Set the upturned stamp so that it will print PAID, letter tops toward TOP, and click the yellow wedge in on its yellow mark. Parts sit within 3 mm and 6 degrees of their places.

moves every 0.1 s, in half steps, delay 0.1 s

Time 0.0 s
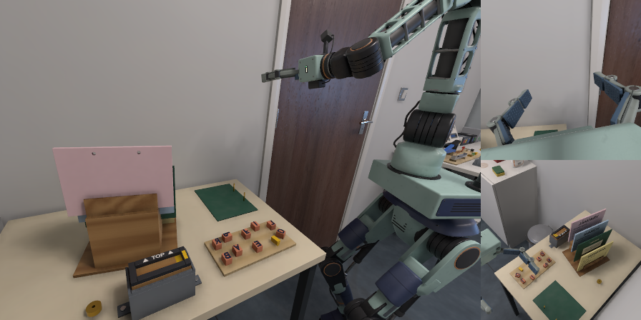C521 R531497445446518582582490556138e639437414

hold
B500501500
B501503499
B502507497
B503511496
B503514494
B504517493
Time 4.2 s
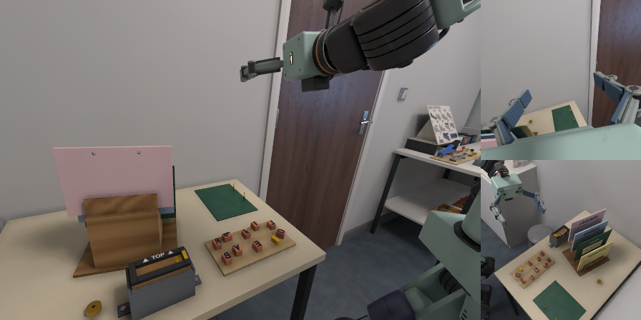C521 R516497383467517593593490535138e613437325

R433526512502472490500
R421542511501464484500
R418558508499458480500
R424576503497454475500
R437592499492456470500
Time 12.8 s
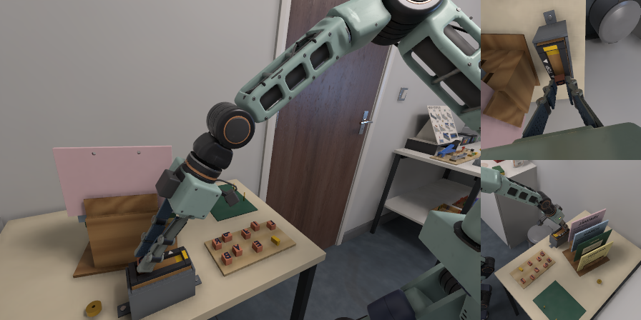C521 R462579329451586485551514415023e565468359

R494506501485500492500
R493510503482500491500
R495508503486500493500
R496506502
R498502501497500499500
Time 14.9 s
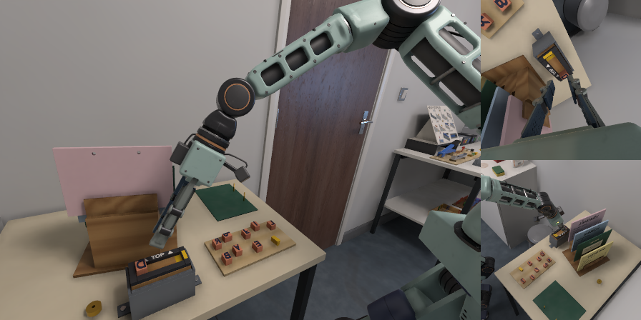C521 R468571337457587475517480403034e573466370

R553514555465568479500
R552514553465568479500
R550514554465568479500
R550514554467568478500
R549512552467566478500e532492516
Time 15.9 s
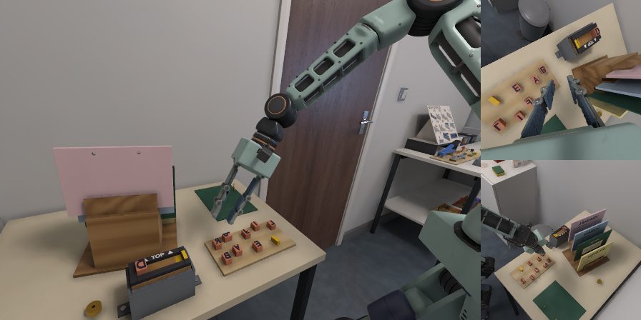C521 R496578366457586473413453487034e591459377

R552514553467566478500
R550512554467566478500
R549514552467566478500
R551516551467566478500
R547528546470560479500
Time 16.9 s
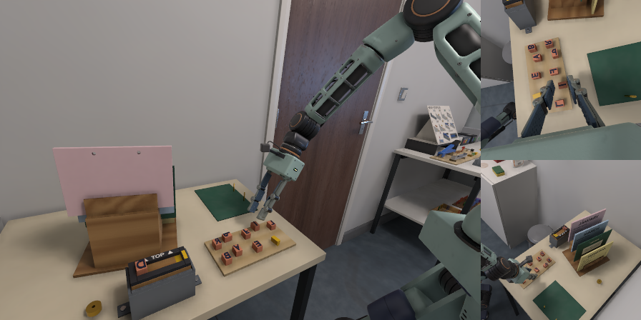C521 R519590389458586472444500583034e596461384

hold
hold
R499514498
R502528499500504500500
R500532500
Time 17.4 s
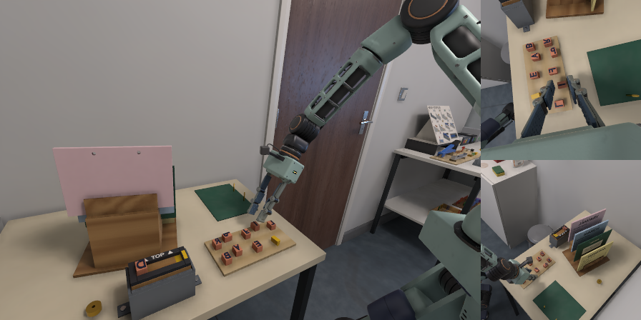C521 R519593389458587472445500584034e596462385

R500526500
R500514500
hold
hold
R500500500500500500466
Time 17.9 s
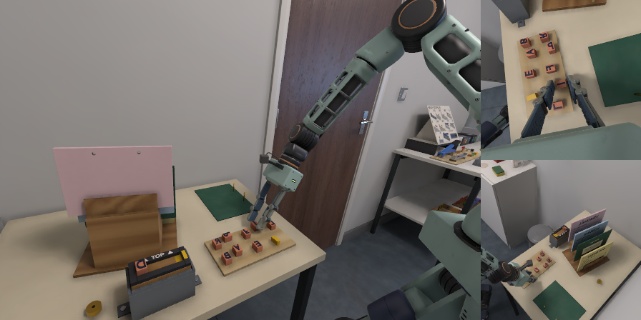C521 R519599389458586473447500585034e595466388

hold
hold
hold
hold
hold
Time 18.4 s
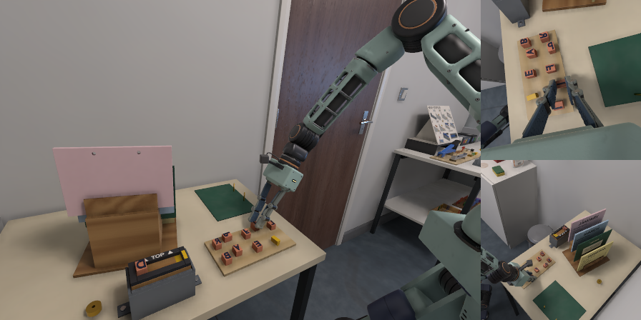C521 R519599389458586473447500585023e595466388

R500496500
R500482500
R496466497e511478481
R483448484503500501500
R468440466
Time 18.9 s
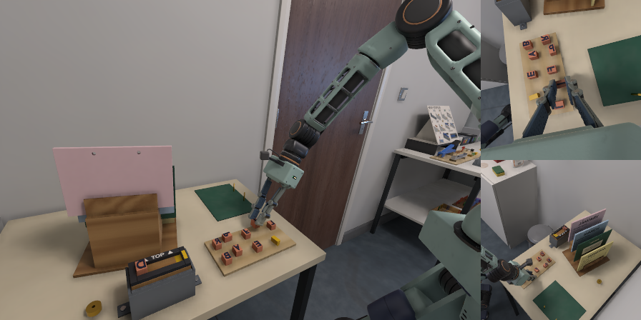C521 R519595389457586473447500585023e596463386

R449448445503500501500
R438464430504500503500
R432472426504500503500
R431470425504502505500
R432470426504502505500
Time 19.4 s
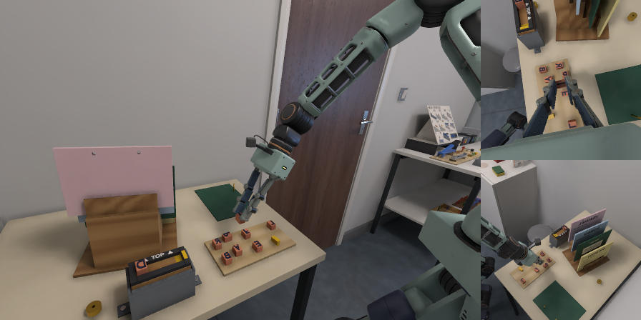C521 R505582374456587476447497585023e591456372

R432468426504500503500
R430470427504500503500
R428468424504502505500
R428468424506502504500
R432470426505500502500
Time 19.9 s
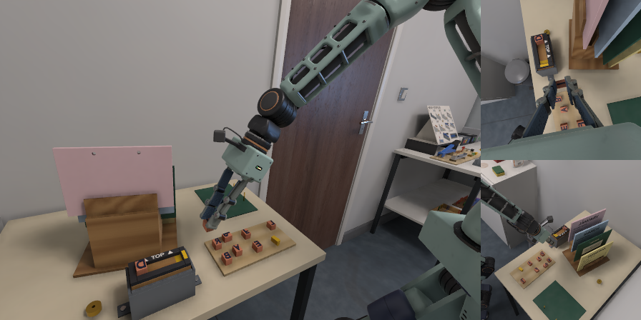C521 R485574353453586480448492585023e582453356

R432470426504500503500
R432474428504502505500
R438494434504502505500
R449520445
R469534468501500502500
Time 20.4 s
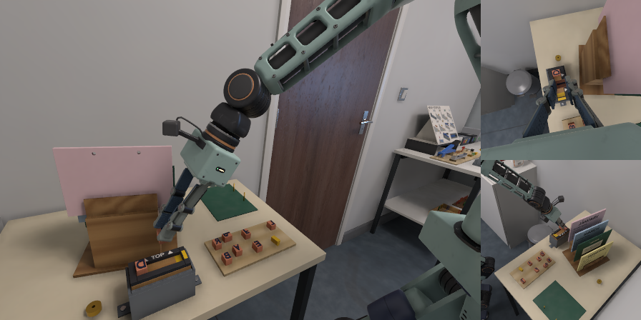C521 R467567333451586484449487585023e572455339

R488532488501500502500
R497518499
hold
hold
hold
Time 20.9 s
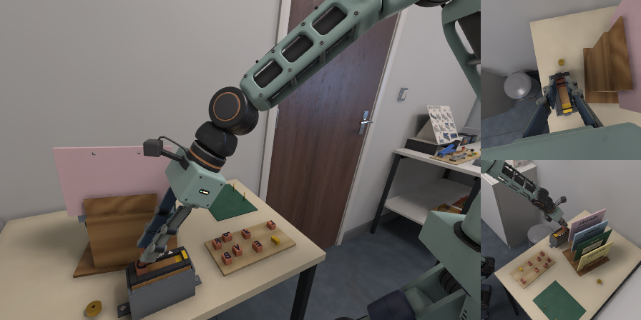C521 R463574329451586485449486585023e567459337

R507508505
R513516509
R512520507
R506518504
R501516502
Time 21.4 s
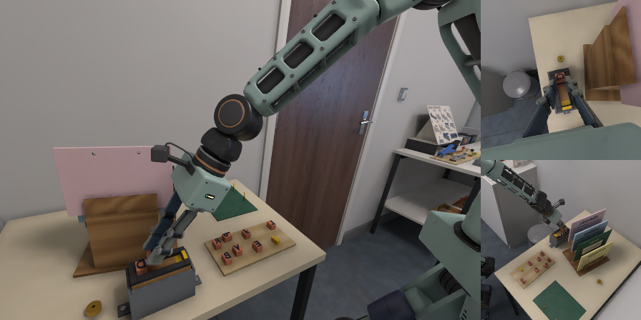C521 R465577330451586485449486585023e567459339

R500512500
R501506497
R501504497
R497506499491500495500e493510523
R494508501484500490500
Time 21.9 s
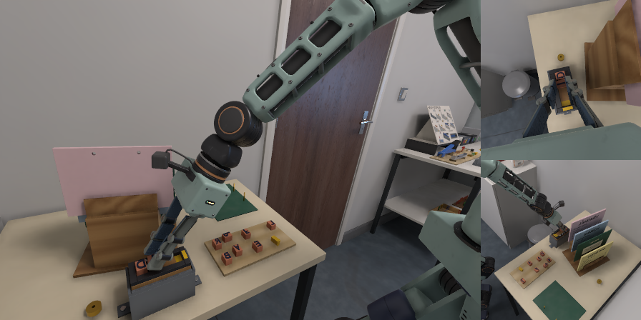C521 R465579330451586484449487585023e565460340

R493508503482500491500
R495510503486500493500
R496506502
hold
hold
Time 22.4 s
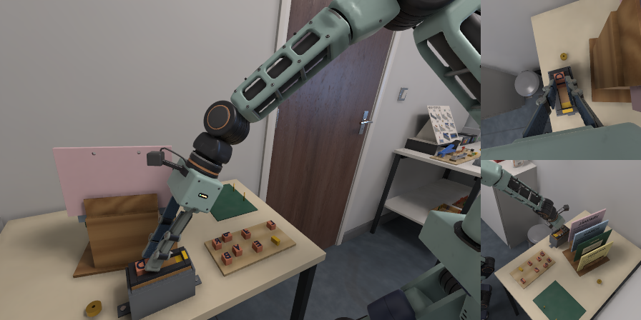C521 R464581331457586474449500586023e563465347

R500504500502500499511
hold
hold
R498502501
R498492501
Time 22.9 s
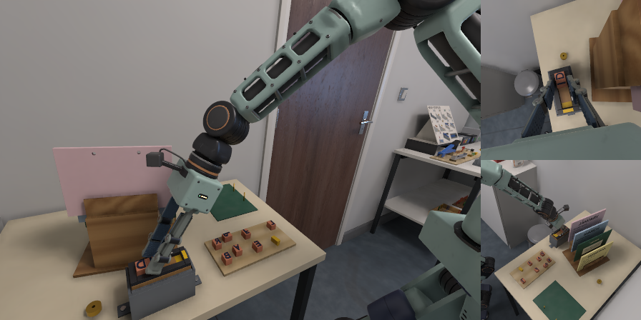C521 R464581331457587475449500586034e562465347

R498476501
R511460508503500496500
R532452525506500488500
R554468543509500482500
R571502557513502476500
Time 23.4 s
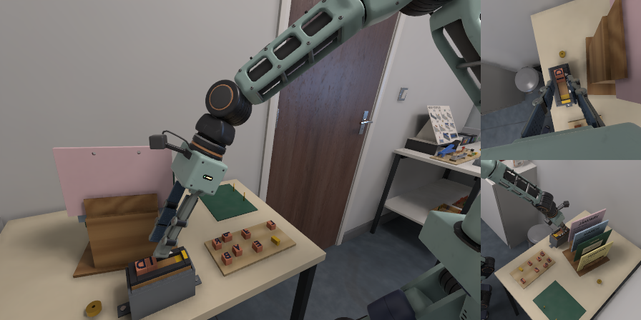C521 R468573334461589477449500586034e566460343

R580528561516502473500
R584536564517502470500e501498493
R584534564517502470500
R586536568517502470500
R577540559514502473500
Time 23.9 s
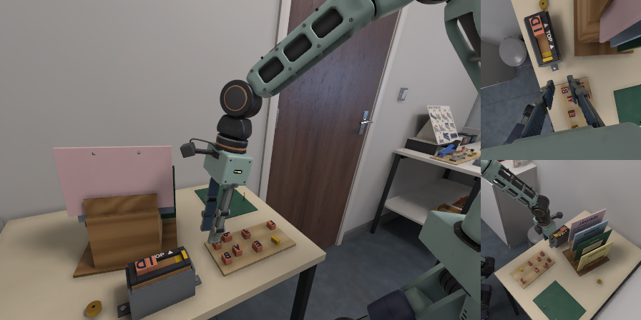C521 R490580352485598491451500587034e569457340

R566552550514502478500
R543554535510500484500
R521544516
R507530505503500496500
hold
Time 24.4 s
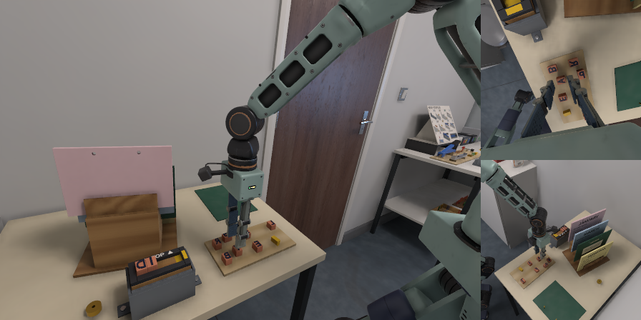C521 R503592361499600500451500587034e564461340

R500504500
R500500500
hold
R500506500
R502520499500502500500
R502530499500504500500
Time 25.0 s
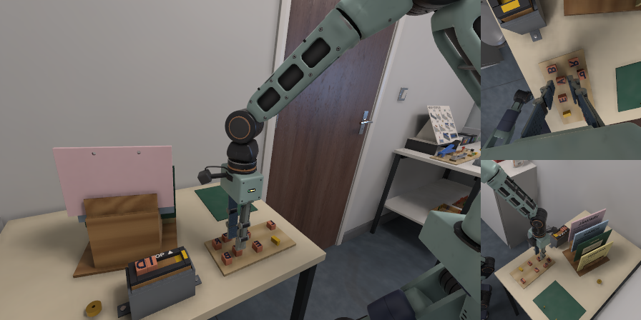C521 R503593361500600500451500587034e563463340

R499528498
R500520500500500500466
hold
R500502500
hold
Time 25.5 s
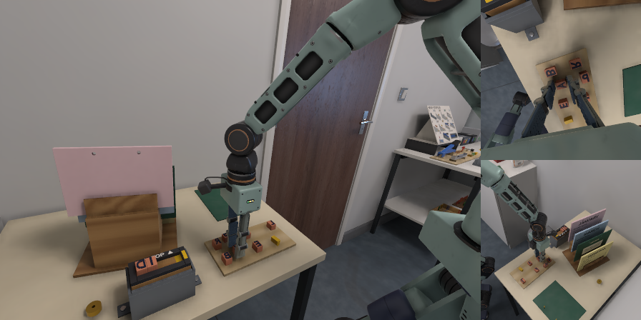C521 R503599361500600500453500588026e560465340

hold
hold
R500490500
R500472500
R497446499500496500500
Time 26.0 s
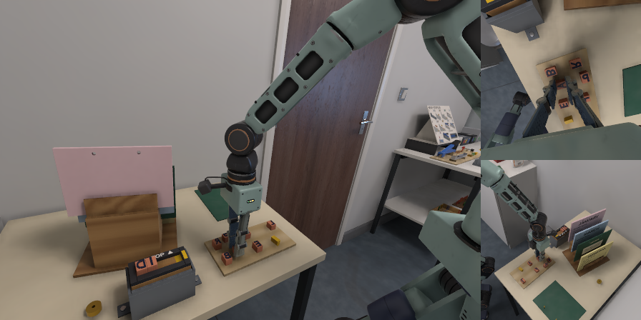C521 R503599361500600500453500588023e561465340

R494420496500486500500
R486416489501466502500
R477430480503440501500
R472458478504424498500
R468478475504418498500e500502513
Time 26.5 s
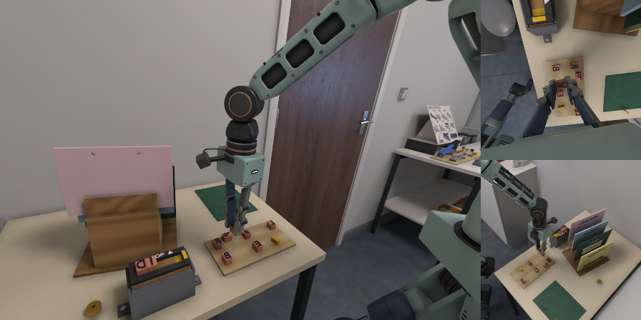C521 R501582360498600501437498578023e569457338

R468490475503420501500
R468492475503420501500
R470492474504420500500
R470492474504418500500
R470492474504418500500
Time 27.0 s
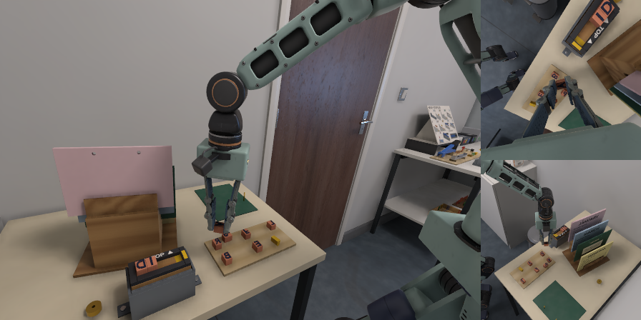C521 R492576352498600504400497505023e567459340

R470492474505418497500
R469492473505420497500
R470492474505420497500
R470490474505418497500
R470492474507418497500
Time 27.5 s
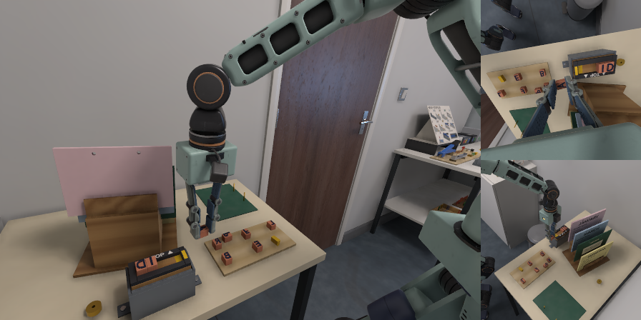C521 R483574345496600507425501434023e564462342

R467492473507420497500
R469492473506418495500e480522509
R470492474506420495500e480522509
R469492477508418494500e480522505
R470492474508420494500e480522501
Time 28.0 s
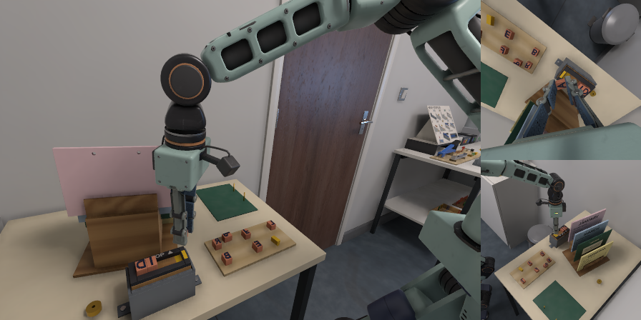C521 R475571338494599509491509401023e559467343

R473498475508426494500e481524498
R478508482505442497500
R486524489504464498500
R494526496502484499500
hold
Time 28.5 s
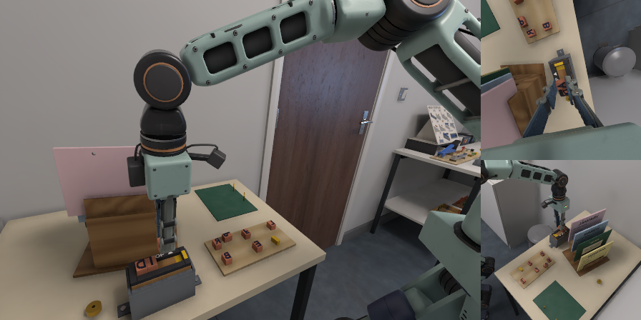C521 R469573333493599512548514414023e554473343

hold
hold
hold
R498510501
R498518501
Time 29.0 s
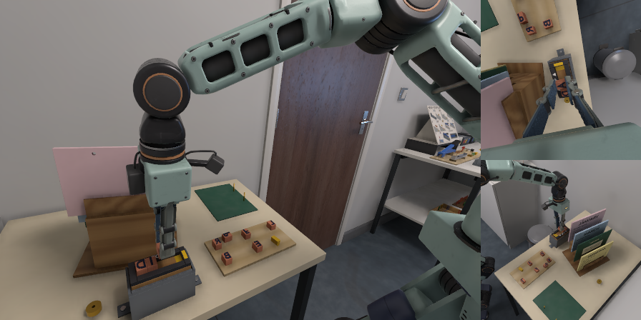C521 R469574333492599512550514415023e554474343

R498522501
R500518500
R500514500
R500510500
R502506499
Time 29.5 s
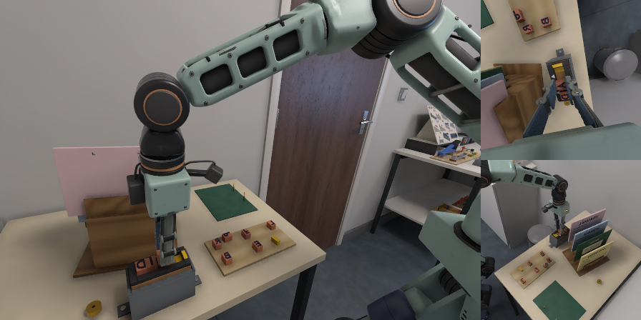C521 R468579333493599512550514415023e553476343

R503504496499500498500
R497504499491500495500
R494508501485500492500
R493510503484500490500
R495508503486498493500
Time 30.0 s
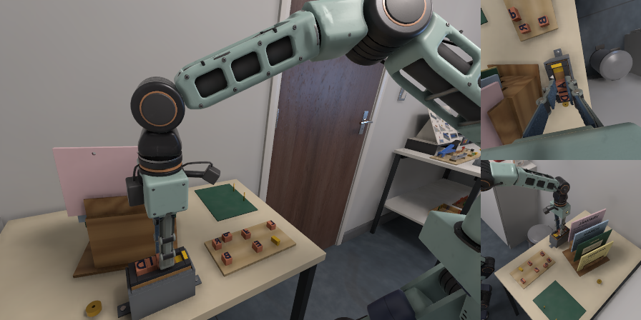C521 R468581333496600506551508414023e551479346

R496506502492500497500
R498504501497500499500
hold
hold
R500504500500500500513
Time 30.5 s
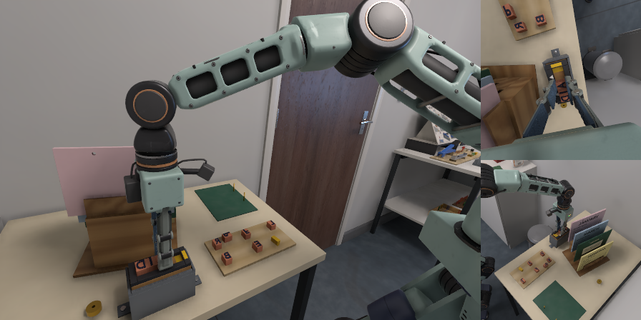C521 R467582333500600500551500414023e549483348

hold
hold
hold
R498498501
R498484501
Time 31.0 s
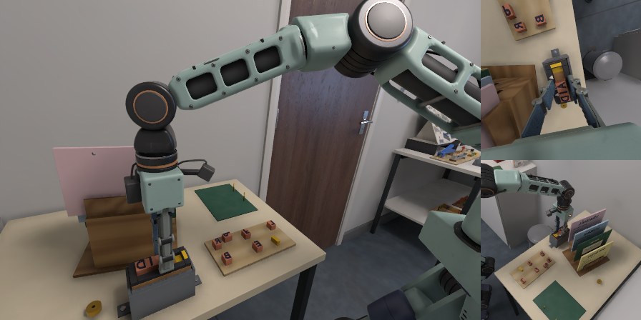C521 R467582333500600500551500414035e549483348

R501466502500498500500
R512444507500488500500
R527438518500474500500
R551460538500452500500
R569498551502434499500
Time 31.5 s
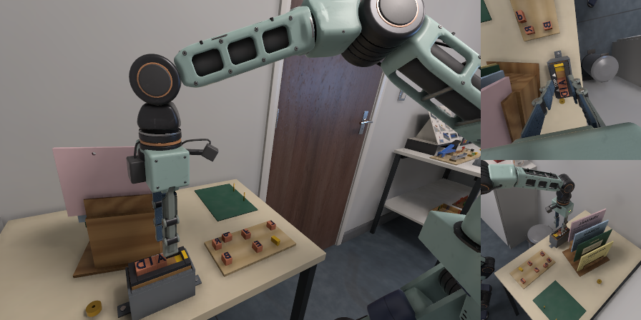C521 R470572335499600500559500419036e554477350

R570526559500428500500e547474562
R568538563499424498500e543488566
R558542570499424498500e536500565
R547544575499424498500
R535544583500424500500
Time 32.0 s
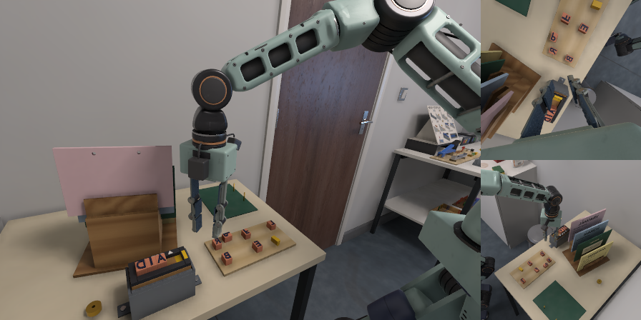C521 R487577351499600500596501474036e566470366

R526542587500426500500
R521540585500430500500
R515538573500440500500
R510534548500460500500
R505530524502480499500
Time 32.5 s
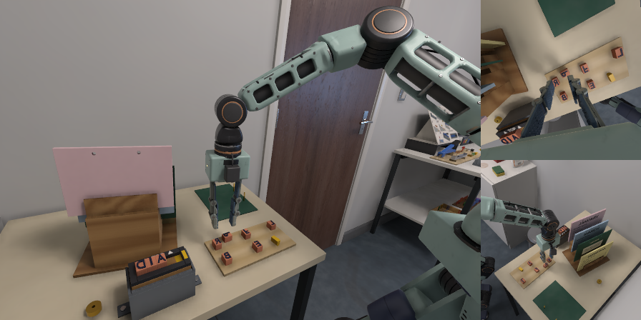C521 R494587372500600500594500533036e572477382

R502518508502492499500
hold
R500500500
hold
R500502500
R500514500500502500500
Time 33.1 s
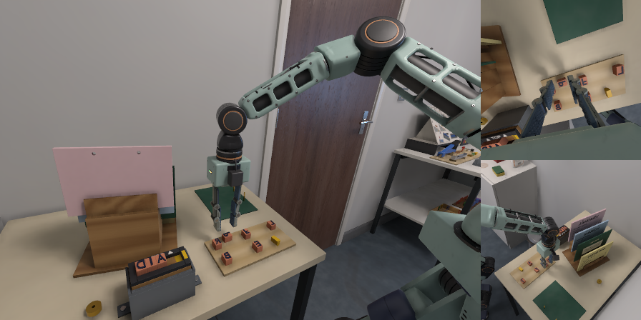C521 R495593377500600500589500546036e572480384

R500528500500504500500
R500532500
R501526502500502500464
R500514500
hold
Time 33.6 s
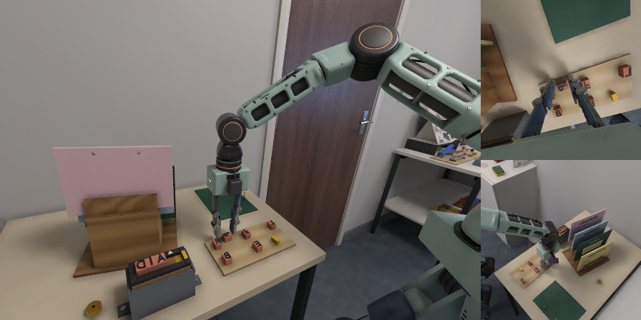C521 R495599377500600500590500545032e570483384

R500500500
hold
hold
R500496500
R500484500
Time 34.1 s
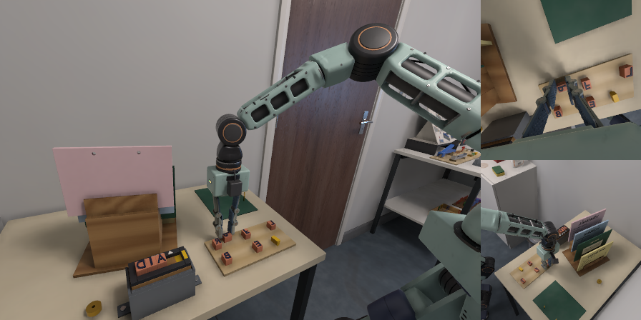C521 R495599377500600500590500544023e570483384

R499466498500502500500
R499446483503514501500e511468486
R494436461503530501500
R488442437504550503500
R481452418504568505500
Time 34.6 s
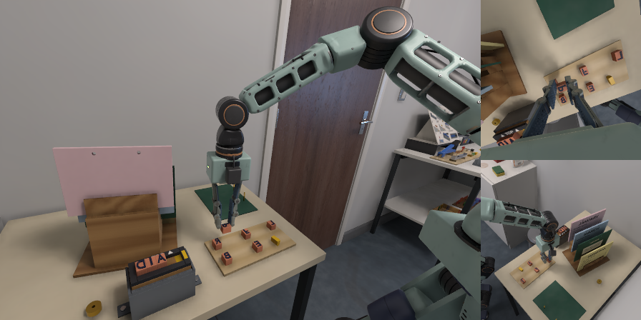C521 R494587371499600501596501529023e572476381

R476458412504574505500
R470458414504574505500
R461456419503576507500
R452456423503576510500
R443458432503576510500
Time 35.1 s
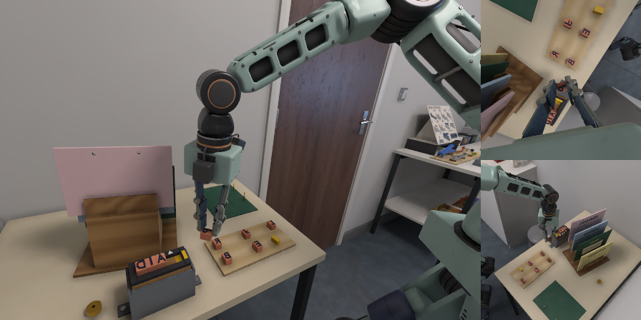C521 R486575348496600507592507462023e567466361

R432462437501576511500e463516440
R436488449501566511500e459528451
R444512458501554511500e460532457
R466528474501534506500
R487530491
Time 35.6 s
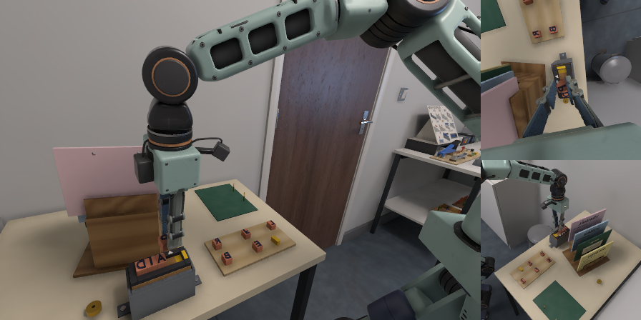C521 R470571333493599512554513417023e557471345

R497520499499502503500
hold
R501500502500500500500
hold
R503500501500502500500
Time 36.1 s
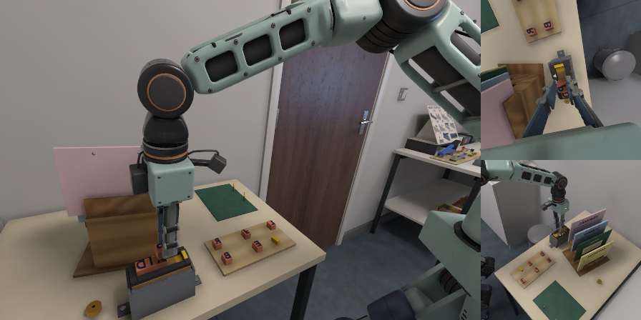C521 R469575333493599512551514415023e555473344

R512502506501510502500
R520502510501516502500
R521502512
R517504512
R510510506
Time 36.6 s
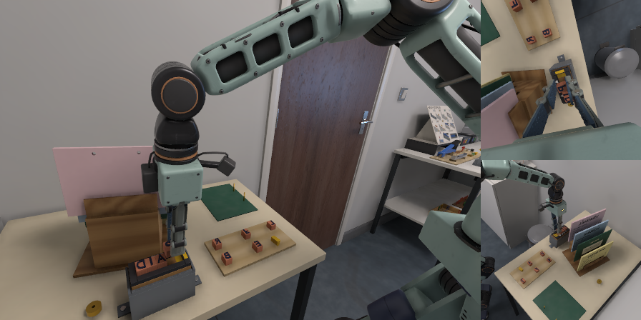C521 R473575335492599513544515412023e557470344

R504514503
R500516500
R500516500
R500512500
R500510500
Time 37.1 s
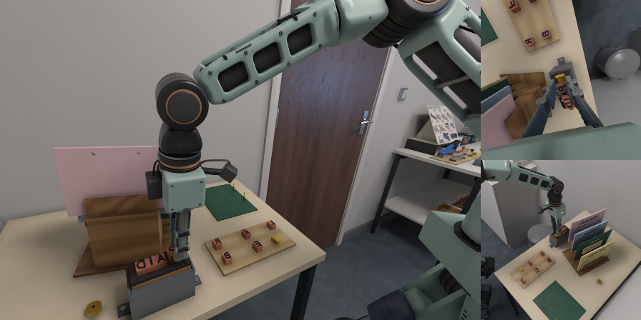C521 R474579336493599513544515411023e556471345

R501506497
R501504497497500499500
R497504499491500495500
R494508501485500492500
R493512503484500490500
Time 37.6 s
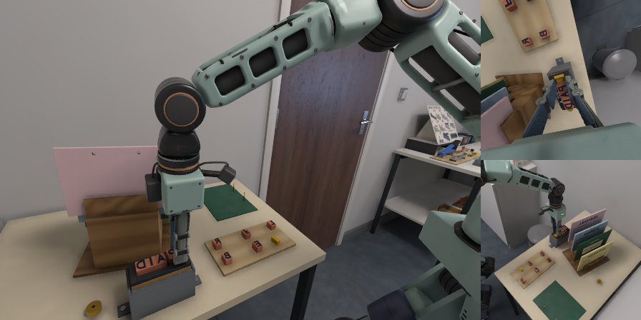C521 R474580336495600508544510411023e555473346

R495510503486500493500
R496504502492500497500
R498504501
hold
hold
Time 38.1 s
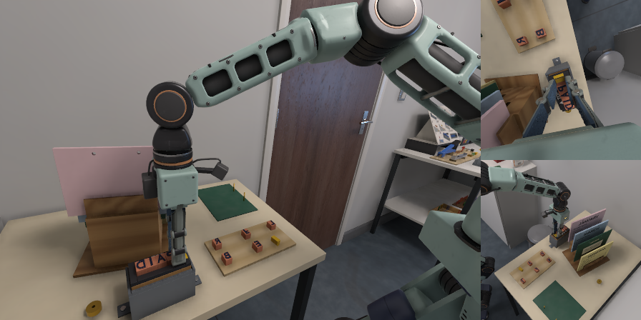C521 R473582336499600500545500411023e553478351

R500504500500500500511
hold
hold
hold
R498498501
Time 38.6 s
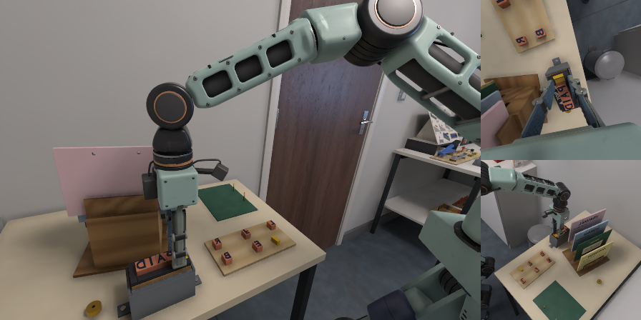C521 R473582336500600500545500411034e553478351

R498484501
R503466501
R515442508502500499500
R532434520501498497500
R555458536503494496500
